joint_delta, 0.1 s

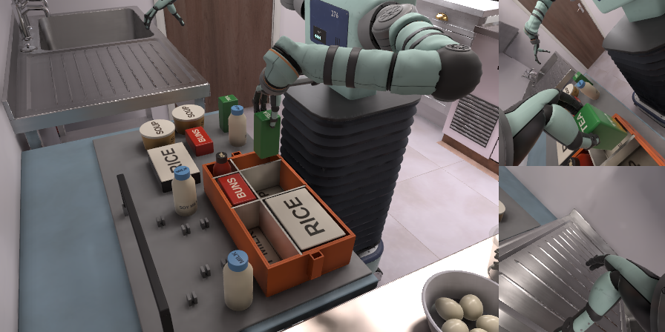R joints 87 112 -85 112 100 -54 47, 461 -459 249, 0 1 -100, 100 -9 0, 81, tips 13 -22 96, 18 101 97, 3 101 98. L joints 65 84 -56 118 139 -70 -29, 399 209 205, 0 0 -100, 0 100 0, 38, tips 12 -12 104, 17 -62 105, 3 -63 105. Torso joints 251. Base. Camera 780 923 649, -34 -73 -59, -91 42 0

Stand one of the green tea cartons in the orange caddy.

Rt500501501i500500499m500500500 L496497499501494504499485t502474494i500518495m500509498 B500500500
